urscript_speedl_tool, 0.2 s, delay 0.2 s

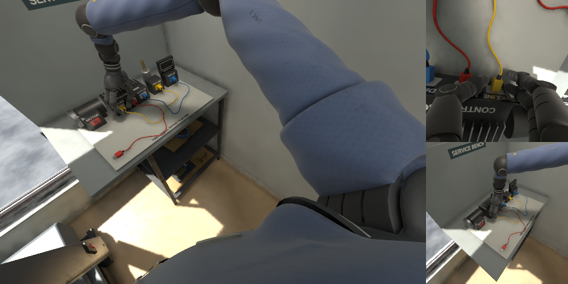R -433 532 627, -12 98 -16, -45 -20 -87, 33, tips 0 -29 176, 15 27 178, -15 27 178. Base. Camera 597, 0 79 61, 100 0 0

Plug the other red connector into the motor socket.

speedl(in_tool([0.036, 0.046, -0.077, 0.02, 0.02, -0.18]), a=5)
rq_move(201)
set_thumb([0.000, 0.000, 0.000])
set_index([0.000, 0.000, 0.000])
set_middle([0.000, 0.000, 0.000])
set_base([0.000, 0.000, 0.00])
